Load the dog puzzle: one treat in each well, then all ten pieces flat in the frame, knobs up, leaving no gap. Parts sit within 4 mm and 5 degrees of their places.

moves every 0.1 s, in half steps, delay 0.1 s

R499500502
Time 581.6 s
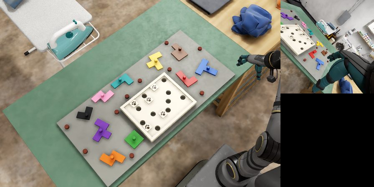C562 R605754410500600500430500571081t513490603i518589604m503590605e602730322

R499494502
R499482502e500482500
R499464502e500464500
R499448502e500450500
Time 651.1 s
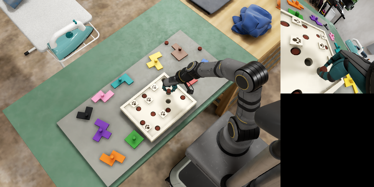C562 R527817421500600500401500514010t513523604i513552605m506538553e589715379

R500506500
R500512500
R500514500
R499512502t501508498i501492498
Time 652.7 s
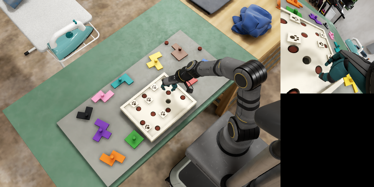C562 R527817425500600500401500516016t513519604i513560606m506537560e589715381

R502486637500544500500m500500502
R503494652500552500500
R503500658500558500500
R503502660500560500500
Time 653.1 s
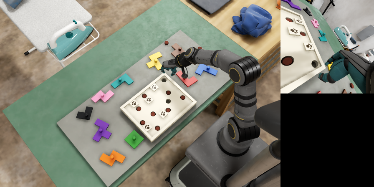C562 R527815449500600499409500541018t513518604i513561606m506537562e586719388

R503502660502560501500
R503502658502560501500
R505502654503558499500
R503504647503554499500
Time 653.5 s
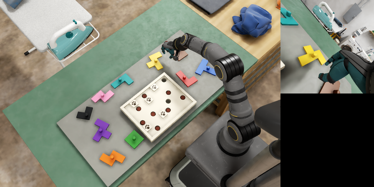C562 R528815477500600498430501572018t513518604i513561606m506537562e577729397

R501510628504542499500
R500518602504530501500
R501524568
R500528540
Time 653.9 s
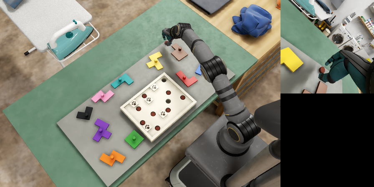C562 R528818499500600499450501586018t513518604i513561606m506537562e567745406

R500522519502502501500
R500516506
R501508503
R502506501
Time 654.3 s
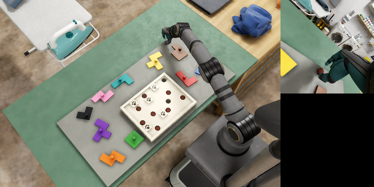C562 R528821503500600499451500587018t513518604i513561606m506537562e567753410

hold
hold
hold
R500510500
R502520501t500502501i500496500
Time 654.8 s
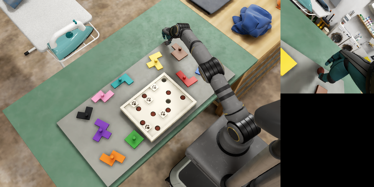C562 R528822503500600500451500587018t513518604i513561606m506537562e567753410

R502522501t500504501i500494500
R502514501t500505500i500494500
Rt500506500i500494500
R500502500t500506500i500494500
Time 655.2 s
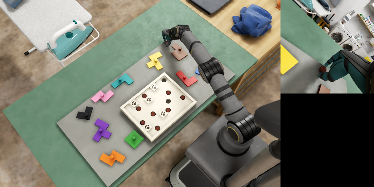C562 R528825503500600500451500587013t513521605i513556606m506537562e567754411

Rt500501499i500498499
Rt500505498i501494498m500500499
Rt501509497i502490497m500500497
Rt501511497i502489497
Rt501511497m500500497
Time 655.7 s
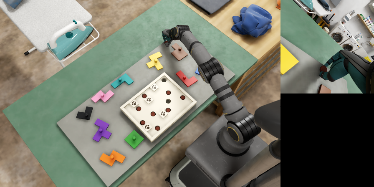C562 R528826503500600500451500587009t513523604i513553605m506537561e567755411

R501496498i501489497m500500497
R501482496
R500466489m500500497
R499454474
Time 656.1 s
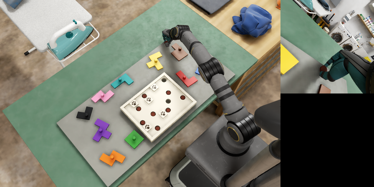C562 R528825502500600500451500587009t513524604i513553605m506537558e567754410

R495450456500502500500
R492458432500504500500m500500498
R492468410500506500500
R490480386498508499500e484416414
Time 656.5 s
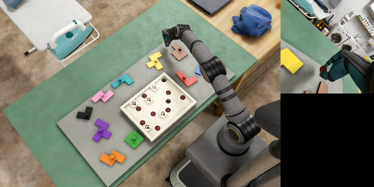C562 R527817495500600500452500588009t513524604i513553606m506537555e566743404

R487488370499508497500m500501498
R484492359499510497500
R486494355498510499500
R488496360498510499500
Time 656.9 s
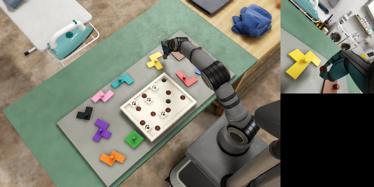C562 R525814473500600501456499590009t513524604i513553606m506538553e564728387

R489498369498508499500
R489502388498508499500
R490506409
R493512436
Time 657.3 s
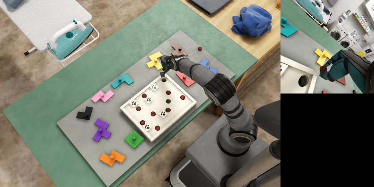C562 R523814449499600500461499592009t513524604i513553606m506538552e563721369

R495514460
R498514480501500498500
R500512494
R500508500
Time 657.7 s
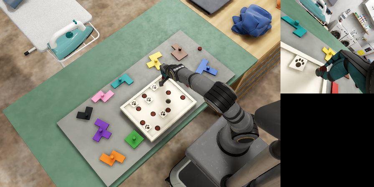C562 R522816440500600500463500593009t513524604i513553606m506538552e562720363

hold
R499502502
hold
hold
hold
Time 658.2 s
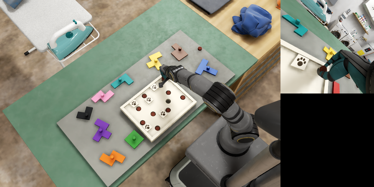C562 R522817440500600500463500593009t513524604i513553606m506538552e562721363

R504502501
R504504501
hold
R501502503t500508498i501492497
R501502503t500503499i500497499
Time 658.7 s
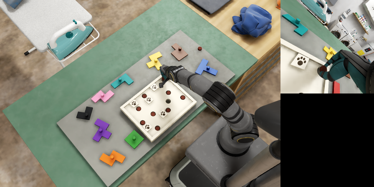C562 R522818440500600500462500593009t513524604i513553606m506538552e562721363

R501502503t500499500i500501500
Rt500499500i500501500
R500502500t500498500i500502500
Rt500498500i500502500
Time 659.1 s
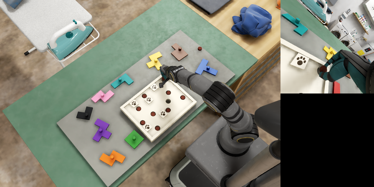C562 R522818440500600500462500593012t513522604i513555606m506538552e562721363

Rt500497500i500503500
Rt500498500i500503500m500499502
R503496503t501500500m500499505
R509486510t500501500
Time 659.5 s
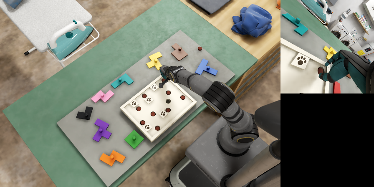C562 R522818440500600500462500593016t512520604i513558606m506537554e562721363

R520476520500502500500t500498500i500503500m499500505
R542476543500504500500m499500505
R564480565500508500500
R586490588500512500500m500500502
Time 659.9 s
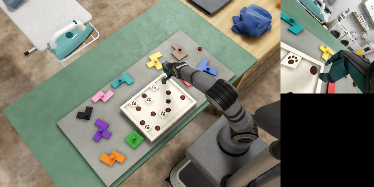C562 R527815445500600500464500593018t513519604i513561606m505537560e564719365

R597496598499516502500m500500502
R603502604499518502500
R605504605500518500500m500500501
R607504606500518500500
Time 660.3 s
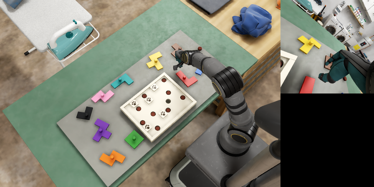C562 R544814462500600500473500596019t513518604i513562606m505536562e570719377

R606504603500518500500
R601506599500516500500e523532567
R594510593502516501500
R579516577502512501500
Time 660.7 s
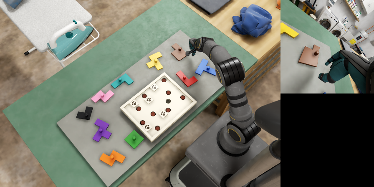C562 R562815481500600499483501599019t513518604i513562606m505536562e575723390

R563520561502508501500
R541524540
R523526525
R511520512
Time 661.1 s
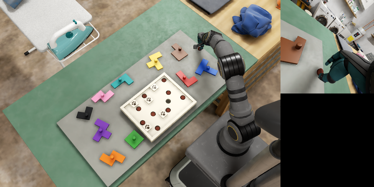C562 R572819491500600500488500599019t513518604i513562606m505536562e579729399

R503514503
R500508500
hold
hold
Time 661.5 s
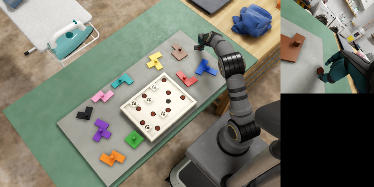C562 R573822492500600500488500599019t513518604i513562606m505536562e580731402

R500500500
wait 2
R502510501
R502520501t500502500i500496500
R502522501t500504500i500494500
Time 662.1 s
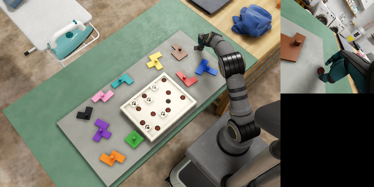C562 R573823492500600500488500599019t513518604i513562606m505536562e581731402

R500516500t500504500i500494500
Rt500504500i500494500
R500502500t500504500i500494500
Ri501494500
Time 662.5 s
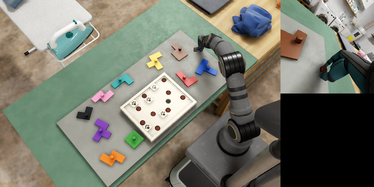C562 R573826492500600500488500599011t513522604i513555606m505536562e581732403

Ri500496499
Rt500506498i501492497m500500498
Rt501511497i502489496m500500497
hold
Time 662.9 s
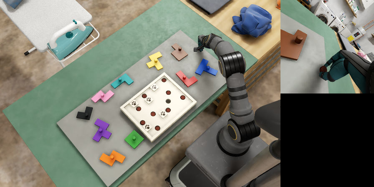C562 R573826492500600500488500599010t513522604i513552605m505537561e581732403

R500496500t501512497m500500497
R499482497i501490497
R493464491m500500497
R477450470500502500500
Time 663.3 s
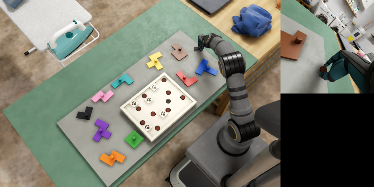C562 R573824492500600500488500599009t513523604i513552605m505537558e581732403

R456446450498504499500
R426458433498510499500m500500498
R401474425498514499500
R385488417500518500500
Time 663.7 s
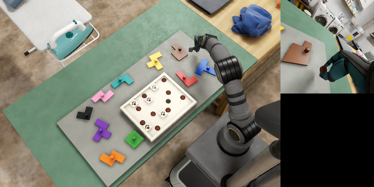C562 R564816483500600500492500600009t513523604i513552605m505537556e575726393

R383492410500520500500m500500498
R396494393501520498500
R414494378501520498500
R435494367501520498500m500501499e441520354
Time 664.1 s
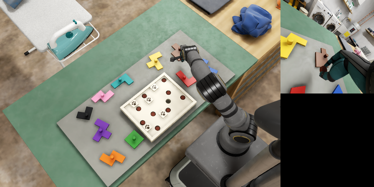C562 R545814465500600500504500600009t513523604i513552605m505537554e558726376

R450496359498520499500e460524350
R460498356498520499500e480530347
R465498354498520499500e498534349
R467498359498520499500
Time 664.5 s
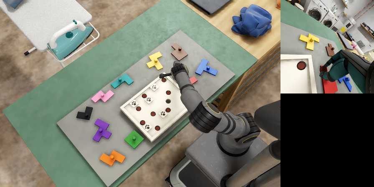C562 R536814440499600500516500599009t513523604i513552605m505538553e550730349

R468500370499518497500
R467504389499514497500
R468508410
R475512438498504499500
